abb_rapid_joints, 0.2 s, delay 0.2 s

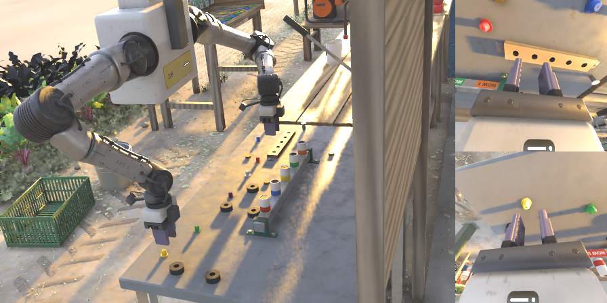R joints 17 93 -77 130 44 -47 59, 190 -437 58, 0 0 -100, 5 100 0, 29. L joints 39 60 -77 132 50 -83 69, 301 243 86, 0 0 -100, 5 100 0, 33. Torso joints 423. Camera 855 -1532 837, -35 85 -40, 94 33 -12
T_ROB_R: MoveAbsJ [17.4,92.7,-76.8,130.1,44.4,-46.6,59.5], vmax, fine, tool0;
T_ROB_R: g_MoveTo 28.7;
T_ROB_L: MoveAbsJ [38.8,59.6,-77.2,132.3,50.1,-83.4,69.5], vmax, fine, tool0;
T_ROB_L: g_MoveTo 32.5;
Set_torso [422.6];

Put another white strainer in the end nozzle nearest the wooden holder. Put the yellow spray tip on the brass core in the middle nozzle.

T_ROB_R: MoveAbsJ [16.4,93.7,-77.9,129.5,43.0,-44.2,59.8], vmax, fine, tool0;
T_ROB_L: MoveAbsJ [33.8,76.4,-79.3,132.6,48.8,-68.1,60.6], vmax, fine, tool0;
Set_torso [423.5];
